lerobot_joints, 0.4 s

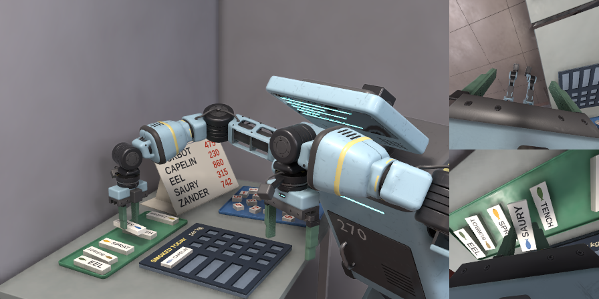R joints -19 112 32 79 108 -76 -105, 488 -582 69, 1 -1 -100, -96 -27 -1, 33. L joints 145 23 -89 102 -63 96 -100, 428 62 249, 0 0 -100, 0 -100 0, 110. Torso joints 394. Base. Camera 1109 813 741, -55 -79 -28, -82 57 0
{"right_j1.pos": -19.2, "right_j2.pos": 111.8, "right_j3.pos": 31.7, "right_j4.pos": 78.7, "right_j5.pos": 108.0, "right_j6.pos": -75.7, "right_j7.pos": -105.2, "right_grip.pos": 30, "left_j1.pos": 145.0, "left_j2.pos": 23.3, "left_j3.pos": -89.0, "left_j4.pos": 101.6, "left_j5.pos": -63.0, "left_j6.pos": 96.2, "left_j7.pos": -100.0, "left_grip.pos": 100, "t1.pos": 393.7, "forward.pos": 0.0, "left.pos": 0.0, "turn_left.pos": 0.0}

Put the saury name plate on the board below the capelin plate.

{"right_j1.pos": -9.5, "right_j2.pos": 110.2, "right_j3.pos": 27.5, "right_j4.pos": 100.4, "right_j5.pos": 103.4, "right_j6.pos": -76.1, "right_j7.pos": -54.9, "right_grip.pos": 25, "left_j1.pos": 145.0, "left_j2.pos": 23.4, "left_j3.pos": -89.0, "left_j4.pos": 101.6, "left_j5.pos": -63.0, "left_j6.pos": 96.2, "left_j7.pos": -100.0, "left_grip.pos": 100, "t1.pos": 393.6, "forward.pos": 0.0, "left.pos": 0.0, "turn_left.pos": 0.0}
